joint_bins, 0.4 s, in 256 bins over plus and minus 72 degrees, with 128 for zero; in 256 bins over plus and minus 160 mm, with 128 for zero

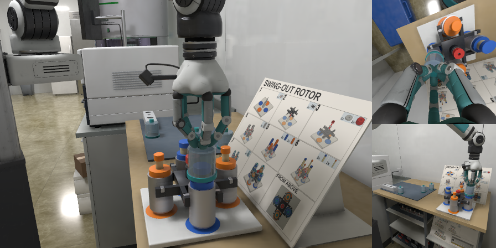R joints 75 51 74 0 56 -72, 228 -632 199, 0 1 -100, 100 -6 0, 12, tips 0 -13 147, 12 -4 146, 8 11 146, -9 12 147, -14 -5 147. Torso joints 839. Base. Camera -87 -1059 376, 53 80 -27, 83 -56 -3

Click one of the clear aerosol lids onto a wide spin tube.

128 128 129 128 128 128 0 127 128 128 129 127 128 128 128 128 128 127 127 128 128 128 128 128 128 128
